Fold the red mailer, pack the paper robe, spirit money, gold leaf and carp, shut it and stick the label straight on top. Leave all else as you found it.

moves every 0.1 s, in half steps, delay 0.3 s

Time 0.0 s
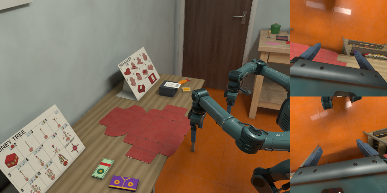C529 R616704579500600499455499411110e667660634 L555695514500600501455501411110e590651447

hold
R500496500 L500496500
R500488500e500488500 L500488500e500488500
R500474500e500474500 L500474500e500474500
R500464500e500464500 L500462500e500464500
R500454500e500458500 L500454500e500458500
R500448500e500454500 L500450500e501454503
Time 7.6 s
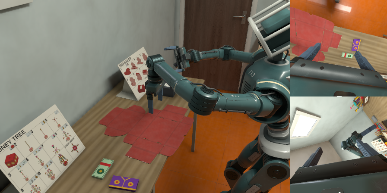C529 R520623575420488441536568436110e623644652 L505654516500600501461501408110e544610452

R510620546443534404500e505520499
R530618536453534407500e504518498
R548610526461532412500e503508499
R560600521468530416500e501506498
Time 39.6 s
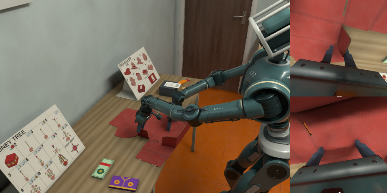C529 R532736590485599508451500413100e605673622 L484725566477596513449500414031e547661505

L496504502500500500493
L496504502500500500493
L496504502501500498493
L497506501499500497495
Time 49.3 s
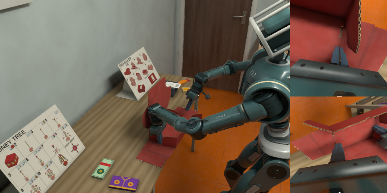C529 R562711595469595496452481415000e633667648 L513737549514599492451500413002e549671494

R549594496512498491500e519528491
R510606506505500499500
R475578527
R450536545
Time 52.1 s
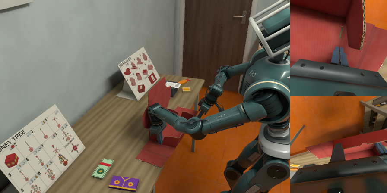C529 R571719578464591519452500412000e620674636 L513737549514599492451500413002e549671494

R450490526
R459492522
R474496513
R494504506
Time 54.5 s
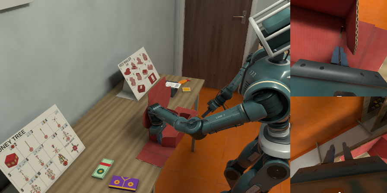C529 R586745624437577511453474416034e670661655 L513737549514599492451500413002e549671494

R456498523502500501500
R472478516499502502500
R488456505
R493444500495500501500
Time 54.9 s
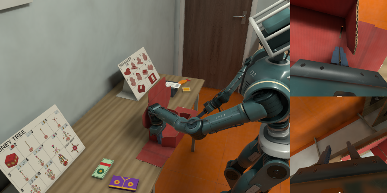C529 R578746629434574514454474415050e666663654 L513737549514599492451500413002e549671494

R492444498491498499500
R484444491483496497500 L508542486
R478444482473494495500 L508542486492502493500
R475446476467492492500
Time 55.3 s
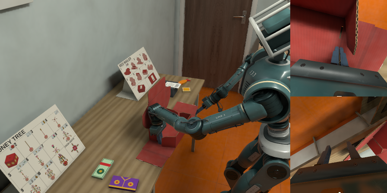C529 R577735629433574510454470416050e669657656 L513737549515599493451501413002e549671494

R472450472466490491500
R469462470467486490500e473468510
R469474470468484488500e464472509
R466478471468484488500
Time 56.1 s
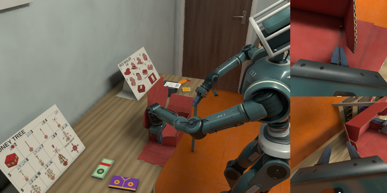C529 R567718617447576463462440430050e660645660 L513737550515599493452501412003e549671495

R452492444476482486500
R454500445482484487500
R453518438490490489500
R459536451503496490500
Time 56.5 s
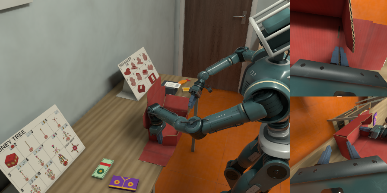C529 R560715608460573444465431436048e649649659 L513737550516599493452502412004e549671494

R464534470518500490500
R468530479529500482500
R474524489534502481500
R479522497538504483497
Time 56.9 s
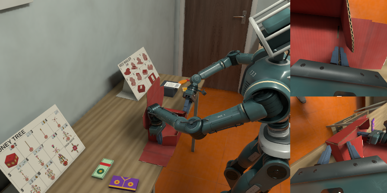C529 R552719598468576443464435433050e635653654 L513737549515599493452502412004e549671494

R479524499538504487509
R477526500538504495500
R476530502538506499500
R474530505537506503500e451486469
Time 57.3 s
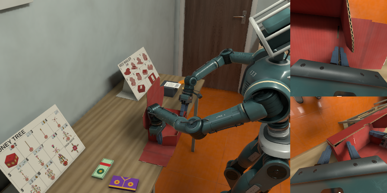C529 R548723597479592468456461419051e621647650 L513737549515599493452502412004e549671494

R471534513537506508500
R470536524537504512500
R470534538538504518500
R476526541533504519500
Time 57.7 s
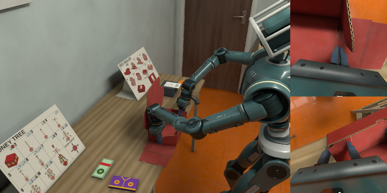C529 R544728598477597497452486413050e610644643 L513737549515599493452502412004e549671494

R484514528519502511500
R493508512507500504500
hold
hold
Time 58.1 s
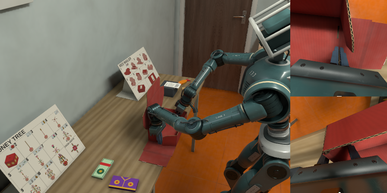C529 R539732605466592518451500413050e606646639 L513737549515599493452502412004e549671494

R482504508501492498500
R466504515501486498500
R458504520498482499500
R461504519500484500500
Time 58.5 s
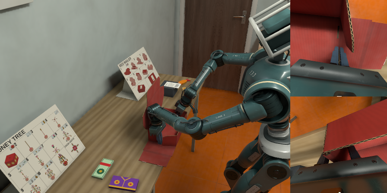C529 R538732606465592518454500411050e606646639 L513737549515599493452502412004e549671494

R474504513500490500500
hold
R495504504
hold
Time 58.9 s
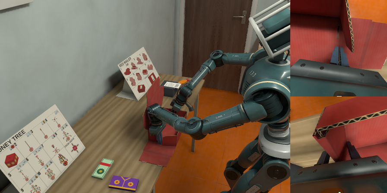C529 R531732608463592514464500407050e605646638 L513737549515599493452502412004e549671494

R498504503501500498460
R498504503501500498460
R499504506501502498460
R502504513503504499461
R502504517
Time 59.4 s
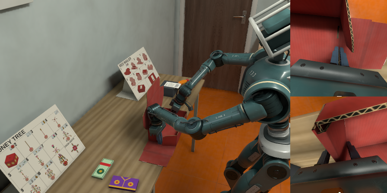C529 R531732608463592513465499406043e605646638 L513737549515599493452502412004e549671494

hold
R500506512502500497500
hold
hold
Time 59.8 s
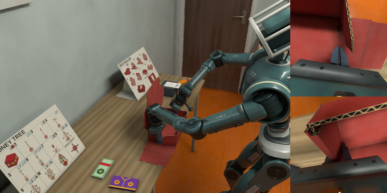C529 R531732608462592514464499407013e605646638 L513737550515599493451502413004e549671494

R499516506500500500497e497498498
R500524504e498504496
R501534505502500501500
R503542506502500501505
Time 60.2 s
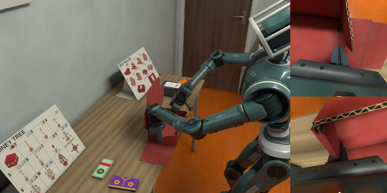C529 R531732608462592514464500407009e605646638 L513737550516599493451502413004e549671495

R506550506
R506550506501500498500
R506548506
R506546506
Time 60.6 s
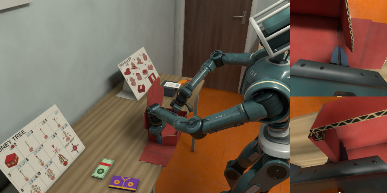C529 R531734609461591515464500407010e605647638 L513737550515599493451502413004e549671495

R506546506
hold
hold
R506546506502500501490 L505526491495502497540
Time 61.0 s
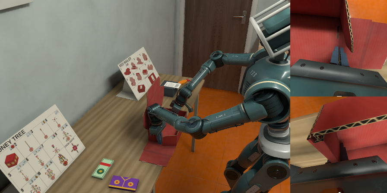C529 R531734608462591515464500407009e605647638 L513737550515599493451502413004e549671495

L499510497501498503540
L498488499505486515540
L494462494507474527540
L494432499511480529540
L491416499509494524540e487480448
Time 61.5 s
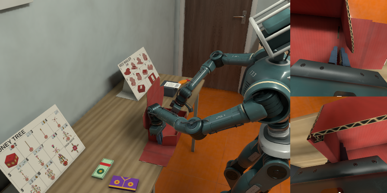C529 R531734608462591515464500407009e605647638 L513737550513599496454502411020e549673490

L489416496507510520540e483472458
L488428493504522516540e486474464
L489456487499536509540e489478471
L490482482494548503540
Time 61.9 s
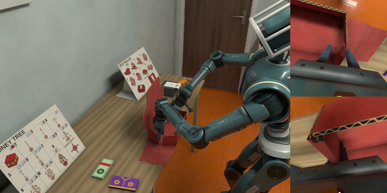C529 R531734608462591515464500407009e605647638 L512720548492600504463500407056e546670477

L491498481493556500500
L492504479492560498500
L491506476490562497500
L491506476489562498500
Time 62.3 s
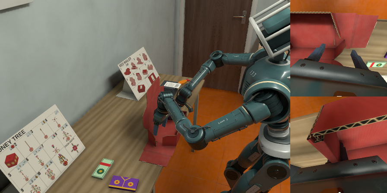C529 R531734608462591515464500407009e605647638 L510711545486599507437496423092e544666471

L492508479489562498500
L490512478490564497500
L492520479490564497500
L492532482490564497500
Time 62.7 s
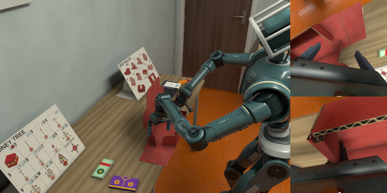C529 R531734608462591515464500407009e605647638 L509712539490599506408493461110e544663467

L493558489491560495500
L497580501492554490500
L506572525495542492500
L513550545498526496500
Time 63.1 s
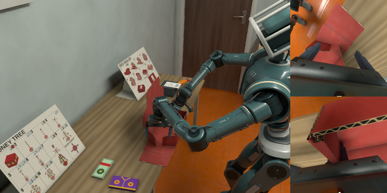C529 R531734608462591515464500407009e605647638 L508717534495600503401494509110e544663466

L518526557498512499500
L519510562
L518504564e498498550
L520504565
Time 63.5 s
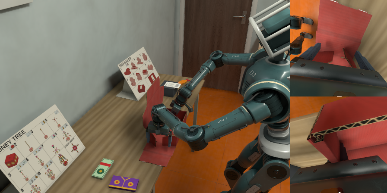C529 R531734608462591515464500407009e605647638 L511730540500600500407500536110e544667475

L522504569
L523504567
L512504542
hold
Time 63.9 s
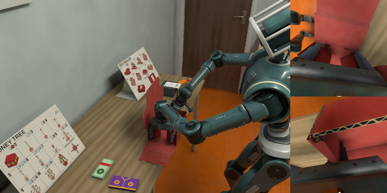C529 R531734608462591514464500407009e605647638 L516730553500600500407500536109e545667486

hold
L496500500
L492476490
L488450477
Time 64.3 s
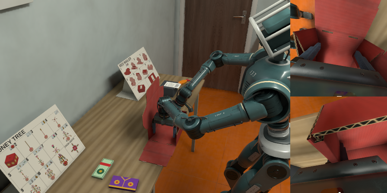C529 R531734609462591515464500407009e605647638 L519730560500600500407499536109e546667490

L490438466504494500500
L494434459508486502500
L501432452512478507500
L503436451514474508500
